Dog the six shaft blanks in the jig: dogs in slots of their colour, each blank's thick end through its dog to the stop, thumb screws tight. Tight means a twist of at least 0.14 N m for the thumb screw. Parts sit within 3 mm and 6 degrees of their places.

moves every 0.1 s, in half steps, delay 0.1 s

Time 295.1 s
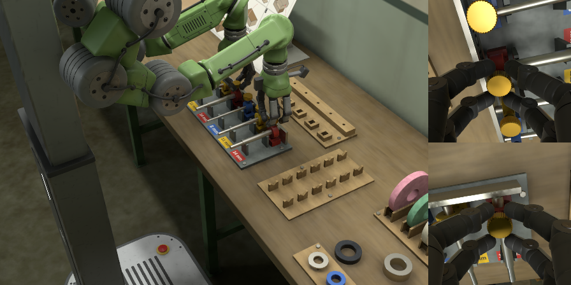C541 R525730537500600499553500415008t518488647i518512647m482512647r482488647e462676494 L502730579499600500410499456008t519512647i518488647m482488647r482512647e430692579

R498500499500388500500 L497500501500388500500
R497498501500430500500e500500500 L498500499501428498500e504510500
R497498501500474500500
L497500501500496500500
R498498499500500500500 L497498501
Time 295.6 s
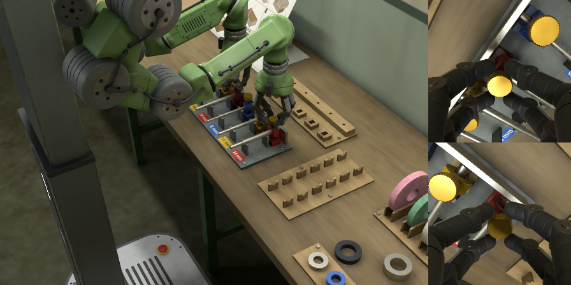C541 R525730537500600500593500464008t518488647i518512647m482512647r482488647e462676494 L502730579500600500455500411008t519512647i518488647m482488647r482512647e430694579

R498498499
Rt500503500i500497500m500497500r500503500 Lt500496500i500503500m500503500r500497500
Rt500506500i500495500m500495500r500506500 Lt500494500i500505500m500505500r500495500
Ri500495500m500495500 L498498499t500494500i500505500m500505500
R498498499t500505500i500495500m500495500r500506500 Lt500495500i500505500m500505500r500495500
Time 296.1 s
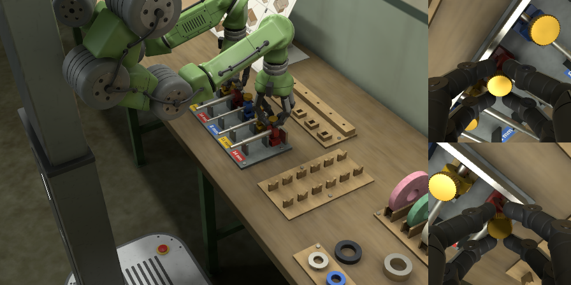C541 R525730537500600500593500464002t518492647i518509647m482509647r482491647e462676494 L502730579500600500455500411001t519507647i518491647m482491647r482509647e430694579

Rt500505498i500494497m500493497r500507497 Lt500494497i500507497m500507497r500493497
Rt500515492i500480489m500479489r500521488 Lt500484492i500522489m500521489r500479489
Rt500524486i500468479m500468479r500533478 Lt500476485i500533478m500533479r500468479
Rt500525484i500465476m500465476r500535475 Lt499474484i500536476m500535477r500466477
Ri500466477m500466477r500535476 L498498499m500534477
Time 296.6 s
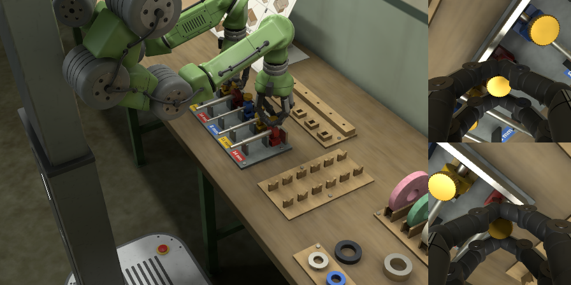C541 R525730537499600500593500464000t519496646i518506646m482505646r482495646e462676494 L502730579499600500455500411000t519503646i518494646m482495646r482505646e430694579

hold
Lt499481489i500528483m500526484r500474484
Lt500483490i500526485m500524486r500476486
R498498499500508500500 L498498499500508500500
R498498499500548500500 L498498499500548500500
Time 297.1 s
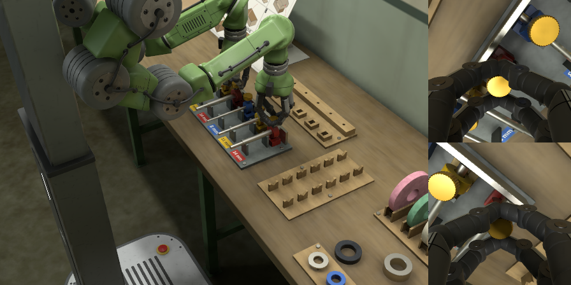C541 R525730537499600500593500462000t519496646i518506645m482505646r482496646e462676494 L503730579499600500453500412000t519503646i518493646m482495646r482505646e431694579

R498498499501590498500 L498498499500592500500
R498498499499612497500 L498498499498614499500t499481489i500528483m500526484r500474484
R498498499500618500500 L498498499498618499500t499479488i500531481m500529482r500471482
R498498499500620500500 L498498499500618500500t499477486i500534478m500532479r500468479
R498498499500618500500 L498498499501618498500t499476485i500535476m500533477r500467477
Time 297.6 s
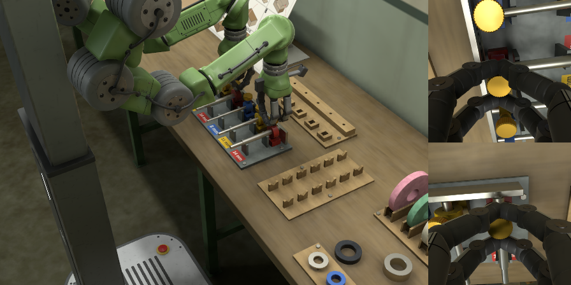C541 R525730537500600500522500403000t519496646i518506645m482505646r482496646e462681495 L503730579499600500401499487000t519503646i518494646m482495646r482505646e429690579

R497498501498618499500 L498498499498618499500e493478500
R498498499498618499500 L498498499500618500500
R498498499500618500500 L498498499500618500500
R498498499500618500500 L498498499500618500500
R498498499500618500500 L498498499498618499500
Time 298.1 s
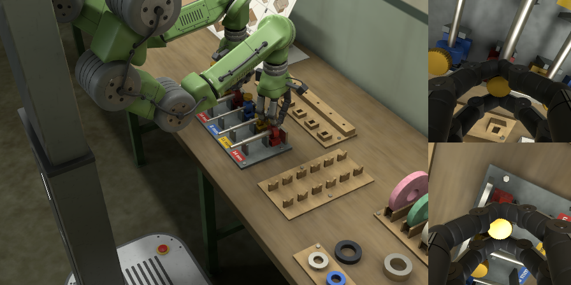C541 R525730537499600500425499434000t519496646i518506645m482505646r482496646e463686495 L503730579499600500442500581000t519503646i518494646m482495646r482505646e428685579

R498498499498618499500 L497498498498618499500
R498498499498618499500 L498498499500618500500e494478501
R498498499498618499500 L497500501501618498500
R498498499500618500500 L498498499500618500500
R498498499500618500500 L498498499500618500500
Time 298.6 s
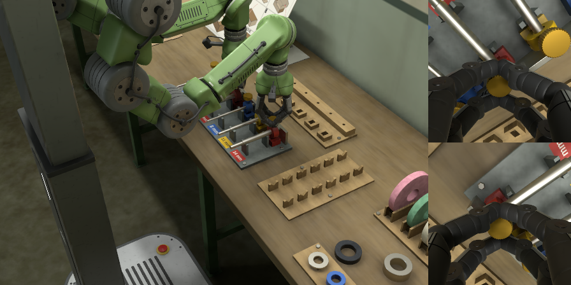C541 R525730537500600500406500534000t519496646i518506645m482505646r482496646e465691496 L503730579500600500544500590000t519503646i518494646m482495646r482505646e427680579

R498498499500618500500 L498498499500620500500
R498498499498618499500 L498498499498618499500
R498498499498618499500 L498498499498618499500e496476500
R497498501500618500500 L496498500501618498500e496484500
R497498501500618500500 L496498500501618498500
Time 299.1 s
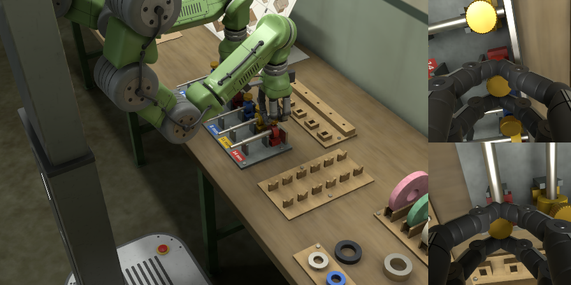C541 R526730537500600500486500599000t519496646i518506645m482505646r482496646e466695497 L503730579499600500600501504000t519503646i518494646m482495646r482505646e426675579

R498498499500618500500 L498498499500618500500e500502500
R498498499500616500500 L498498499500618500500
R498498499501618498500 L497498501498618499500e500502500
R498498499501618498500 L497498501498618499500
R498498499500618500500 L498498499500618500500e502502501
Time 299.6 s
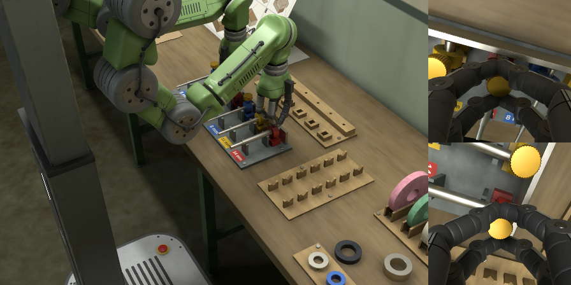C541 R526730537500600500580500560000t519496646i518506645m482505646r482496646e466695497 L502730579500600500551500414000t519503646i518494646m482495646r482505646e426675579

R498498499500618500500 L498498499500618500500e503506499
R498500499498618499500 L498500499500620500500
R497498501500618500500e495482497 L497498501500618500500e500496500
R496498500500612500500 L498498499498612499500
R498498499501572498500 L498500499498570499500
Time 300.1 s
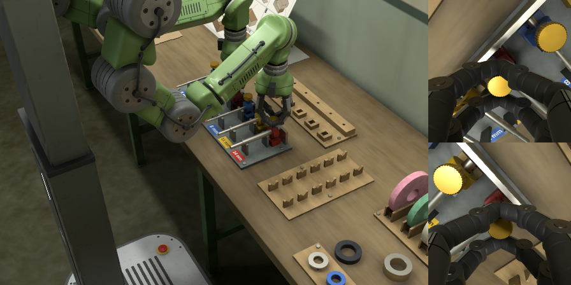C541 R525730537499600500592501460000t519496646i518505645m482506646r482496646e465693497 L503730579500600500450500413000t519503646i518493646m482496646r482505646e426675579

R498500499r500533477 L498500499500528500500
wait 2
Rt499523485i500467478 Li500535477m500532478r500467478
Rt500514491i500478486m500477486r500522486 Lt500486491i500524485m500522486r500478486
Rt500496498i500500497m500499497r500499497 Lt500505498i500502496m500500497r500500497
Rt500483501i500516501m500516501r500482501 Lt500519501i500485500m500483501r500516501
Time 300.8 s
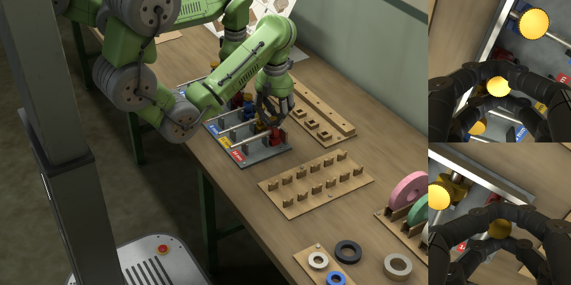C541 R526730537500600500586500449000t519494645i518505645m482507646r482496645e465694497 L503730579499600500440500420000t519504645i518493646m482495645r482506645e426674579

Rt499482501i500518502m500517501r500481501 Li500483501m500481501r500518501
Ri500518503r500482502 Lt499515502i500483502m500483502
Ri500509501r500491501 L497498501i500492501r500508501
Ri500503500r500497500
R498498499500498500500 L497498501500496500500m500499500
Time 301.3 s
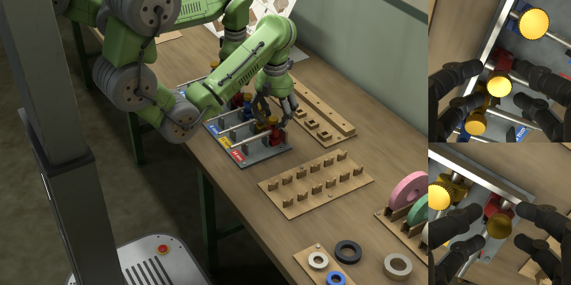C541 R525730537500600500586500449032t518476646i518524647m482523647r482476647e465694497 L502730579499600500440500420031t518524647i518476647m482476646r482523647e426674579

R498498499500480500500 L498500499500480500500
R498500499500458500500 L500500500500458500500
R498498499500434500500 L498498499500434500500
R497498501500418500500 L497498501501418498500
R497498501500410500500 L497500501500410500500
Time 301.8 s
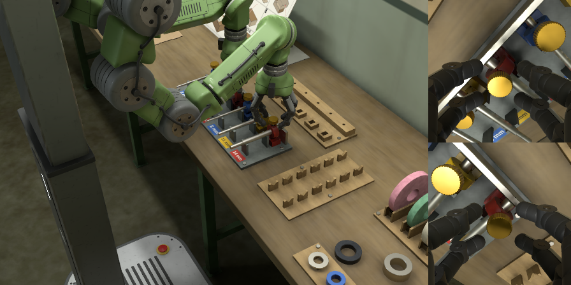C541 R525730537500600500600500491031t518476646i518524646m482523647r482476646e465692496 L503730579500600500481500402032t518524647i518476647m482476646r482523647e426676579

R498500499500410500500 L496500500500412500500
R504500490500424500500 L489498495500424500500
R508498484500444500500 L482498491500442500500
R507498481500468500500 L478500491500468500500
R509498482 L481500493
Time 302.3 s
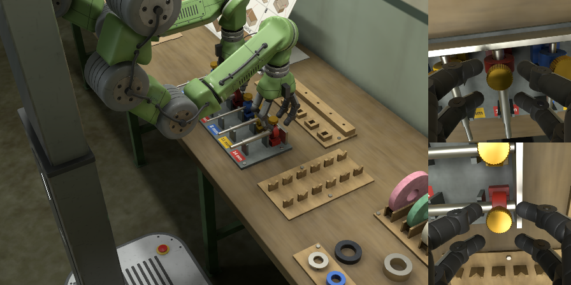C541 R527730534500600500587500548031t518476646i518524646m482523647r482476646e464690496 L500730578500600499539499408032t518524647i518476647m482476646r482523647e423679578

R505498489 L487498494
hold
hold
hold
hold
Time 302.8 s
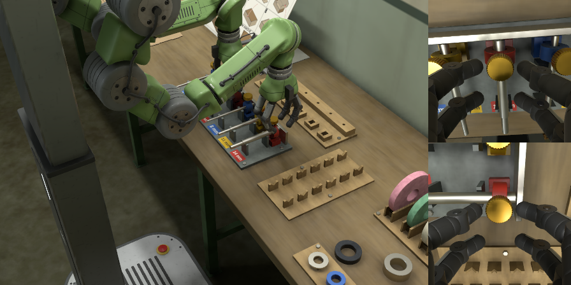C541 R528730533500600500587500549031t518476646i518524646m482523647r482476646e464690495 L498730577500600500539500408032t518524647i518476647m482476646r482523647e422679578

hold
L498500499
hold
L498500499
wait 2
Rt500505500i500495500m500494500r500505500 Lt500494500i500506500m500505500r500494500
R497500501t500510500i500489500m500490500r500511500 Li500511500m500511500r500490500
Rt500503500i500495499m500494499r500505499 Lt500494500i500507500r500495500
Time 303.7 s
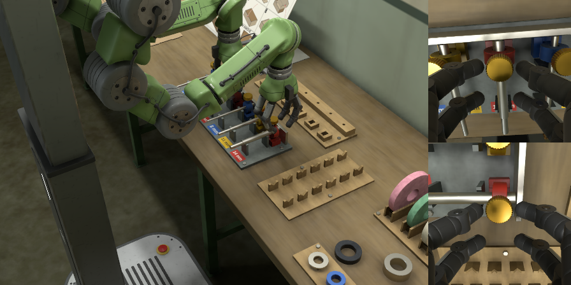C541 R528730533500600500587500549024t518480646i518520647m482519647r482480646e464690495 L498730577500600499539500408024t518520647i518480647m482480646r482519647e422680578

Rt500511496i500483494m500483494r500516494 Lt500499500i500501500m500505500r500494500
Rt500520490i500471485m500474486r500526486 Lt500494498i500508497m500505498r500494498
Rt500525487i500465481m500470482r500530483 Lt500484493i500523490m500517492r500480491
Rm500480487r500520488 Lt500475488i500535482m500529484r500470483
Rt501525488i500464481m500478488r500521488 Lt500473487i500538479m500528483r500471483
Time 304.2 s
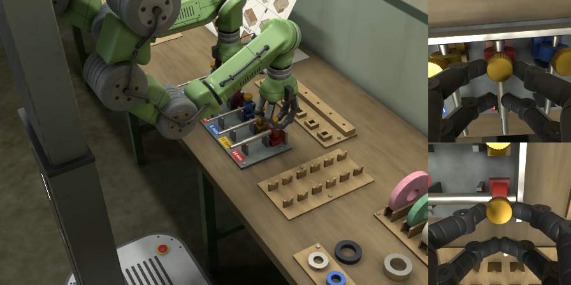C541 R528730533500600500587500549019t518483645i518518646m482505641r482495641e464690495 L498730577500600499539500408020t518518646i518482647m482494642r482505642e422680578

Li500538479
Lm500523486r500477486
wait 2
R496498500500512500500 L496496502500510500500
R494498499500532500500 L495496504500532500500
R492498497500548500500 L496498507500546500500
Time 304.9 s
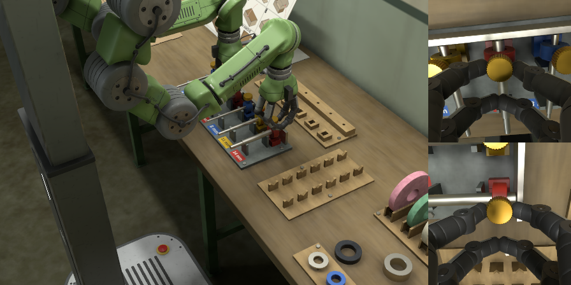C541 R527730533500600500592500540019t518483645i518518646m482504642r482494641e464690495 L498730578499600499529500404019t518517646i518482647m482494642r482504642e422679578

R490498496500554500500 L497498508501552498500
R489498498500552500500 L497498508501552498500
R491498499500550500500 L497498508500550500500
R493498500500538500500 L499498506500538500500
R496498500500520500500 L498498503500520500500
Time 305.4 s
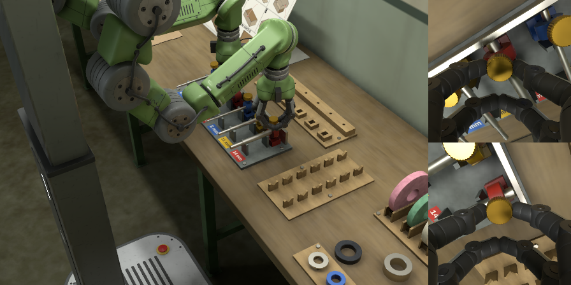C541 R525730532499600500600501498019t518483645i518518646m482504642r482494641e463692495 L498730580499600500487500401019t519517646i518482646m482494642r482504642e422677579

hold
hold
R496498500500512500500 L499498502501510498500
R496498500500520500500 L499498502501520498500
R496498500500516500500 L499498502500516500500
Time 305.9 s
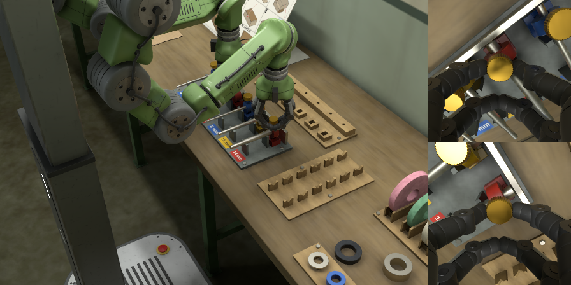C541 R525730532499600500599501489019t518483645i518518646m482504642r482494641e463693495 L498730580500600500479500402019t520517646i518482647m482494642r482504642e421677579

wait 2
Rt501519492i500472487m500484491r500517492 Lt499480491i501530486m500518490r500482490
Rt500507498i500490497m500494498r500506498 Lt500493497i500511496m500507497r500494497
Rt500499500i500501500m500501500r500499500 Lt500501500i500499500m500499500r500501500
Rt500499500i500501500 Li500499500m500499500r500501500
Rt500498499i500501499m500501499r500499499 Lt499501500i500498500m500498500r500501500
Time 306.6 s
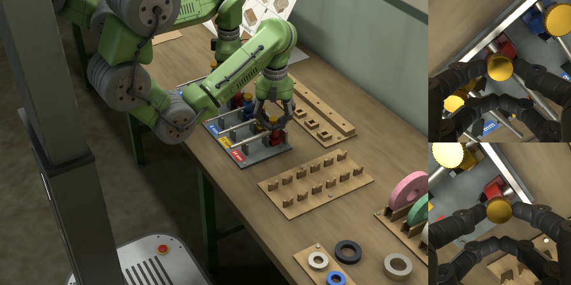C541 R525730532499600500599501487024t517481646i518520646m482506642r482492642e463693495 L498730580499600500476500403024t520519647i518480647m482492643r482507643e422676579

Rt500498500i500501500m500502500r500498500 Lt500502500i500499500m500498500r500501500
Rt501495500i500505500m500508501r500492501 Lt499505500i500495500m500492501r500508501
Rt501489500i500512500m500519503r500482503 Lt499511500i500490500m500483503r500518503
Rt501484501i500516501m500525504r500476504 Lt499515500i500486500m500477503r500524503
Rt500481501i500518500m500527503r500474503 Lt499517499i500483499m500476502r500526502
Rt500484501i500516500m500523502r500478502 Lt500517500i500483499m500477501r500523501
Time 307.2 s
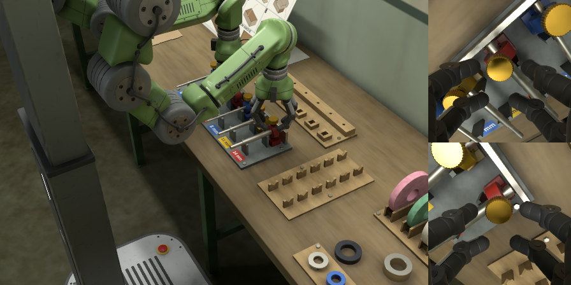C541 R525730532499600500599501486050t518466646i518532647m482526646r482473645e463693495 L498730580499600500476500403048t519533647i518469647m482475646r482525646e422676579

Rt500491500m500515500 Lt500510500m500478501r500516501
Lm500477500r500509500
Rr500497500 Lm500476499
Lm500475499
Lm500474498
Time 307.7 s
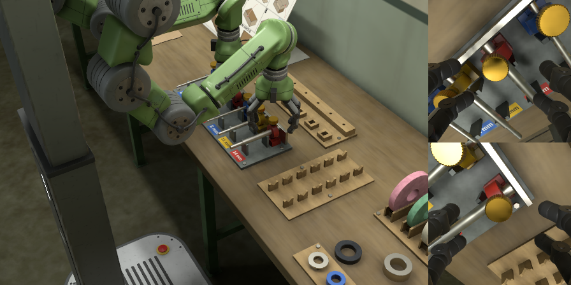C541 R525730532499600500599501486075t518454647i518545646m482545646r482455647e463693495 L498730579499600500476500403075t519545647i518455646m482465646r482545647e422676579

Lm500473498
Lm500472498
Lm500470497
R498496503 L500500512m500469497
R498492503500498500500 L500494512501496498500m500468496
R500476504500484500500 L500478512501474498500m500467496
R497460505500470500500 L497462512500448500500m500467495
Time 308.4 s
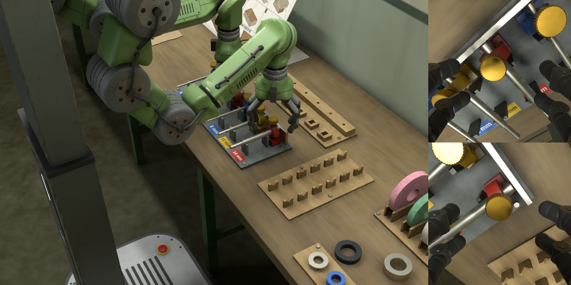C541 R525729532499600500599501488075t518454647i518545646m482545646r482455647e463691495 L498729579500600500479500402075t519545647i518454646m482459646r482545646e422676579

R488450504498454499500 L489452510500418500500m500469495
R477452502498440499500 L479454503500396500500m500500501
R467462501500434500500 L469462497500384500500m500519503
R459476498502434501500 L461474495500382500500m500523504
R456488499502434501500 L459488494500384500500m500516502
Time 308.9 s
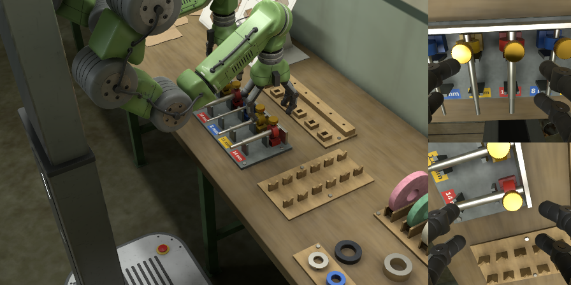C541 R520718533500600499593500536075t518454647i518545646m482545646r482455647e459682493 L493718580500600500560500420075t519545647i518454646m482443645r482545646e418676579

R457496501500434500500 L460496496501384503500
R457500504500434500500e486496489 L462500497501384503500e469506500
R458500502500436500500 L461500499499384502500e465500499
R457500501500436500500 L461500499500384500500e465502499
R455500500499434502500 L459500498500382500500e465504499
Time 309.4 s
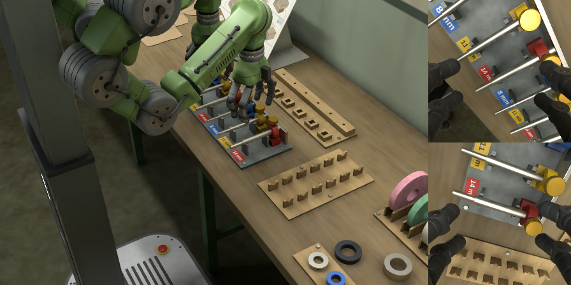C541 R509717533500600500556500583075t518454647i518545646m482545646r482455647e452681487 L483717579500600500599500514075t519546647i518454646m482454647r482545646e409679578

R455498500499434502500 L458500495501384503500e467508501
R455500500500434500500 L460500496499384502500e467508501
R457500501502436501500e479478470 L462500497500384500500e467508501
R458500502501436503500e484482473 L461500499501384503500e467508501
R458500502499434502500e488492474 L462500497499382502500e467504501
